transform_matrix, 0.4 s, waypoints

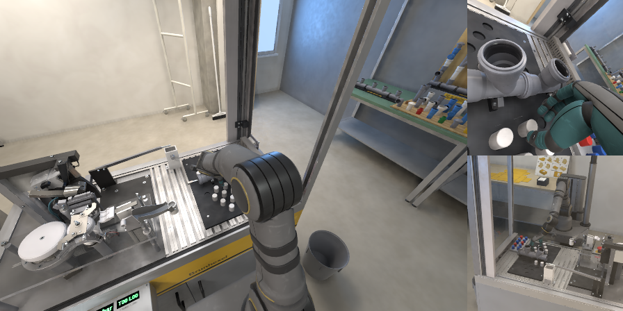R 499 -68 42, 0 0 -100, 57 -82 0, 26, tips 13 20 104, 18 59 105, 3 58 105. Base. Camera 16 122 619, 69 -33 -65, -43 -90 0
matrix: 0.821 0.571 -0.002 0.499 0.571 -0.821 0.003 -0.068 0.000 -0.003 -1.000 0.042; gripper: 0.026; thumb: 0.013 0.020 0.104; index: 0.018 0.059 0.105; middle: 0.003 0.058 0.105
base: 0.000 0.000 0.000

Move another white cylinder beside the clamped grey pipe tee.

matrix: 0.821 0.571 -0.002 0.499 0.571 -0.821 0.002 -0.068 -0.001 -0.003 -1.000 0.022; thumb: 0.013 0.022 0.104; index: 0.018 0.058 0.105; middle: 0.003 0.057 0.105
